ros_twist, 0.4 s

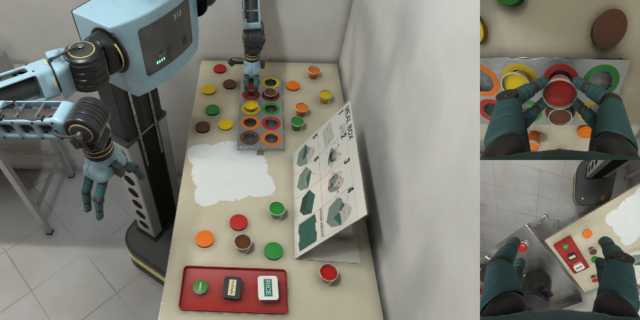R 269 -392 373, 0 0 -100, 0 100 0, 112, tips 19 -66 131, 19 66 131, -19 66 131, -19 -66 131. L 134 401 67, 0 0 -100, -52 85 0, 33, tips 19 25 131, 19 -25 131, -19 -27 131, -19 25 131. Base. Camera 809 -693 1134, -36 54 -76, 83 56 0

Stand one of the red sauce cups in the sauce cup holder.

right_twist: {linear: {x: -0.001, y: -0.001, z: 0.000}, angular: {x: 0.00, y: 0.00, z: 0.00}}
right_gripper: {position: 0.112}
right_thumb: {thumb_x: 0.000, thumb_y: 0.000, thumb_z: 0.000}
right_index: {index_x: 0.000, index_y: 0.000, index_z: 0.000}
right_middle: {middle_x: 0.000, middle_y: 0.000, middle_z: 0.000}
right_ring: {ring_x: 0.000, ring_y: 0.000, ring_z: 0.000}
left_twist: {linear: {x: -0.001, y: 0.002, z: -0.032}, angular: {x: 0.00, y: 0.00, z: 0.00}}
left_gripper: {position: 0.018}
left_thumb: {thumb_x: 0.000, thumb_y: 0.000, thumb_z: 0.000}
left_index: {index_x: 0.000, index_y: 0.000, index_z: 0.000}
left_middle: {middle_x: 0.000, middle_y: 0.000, middle_z: 0.000}
left_ring: {ring_x: 0.000, ring_y: 0.000, ring_z: 0.000}
cmd_vel: {linear: {x: 0.000, y: 0.000}, angular: {z: 0.000}}
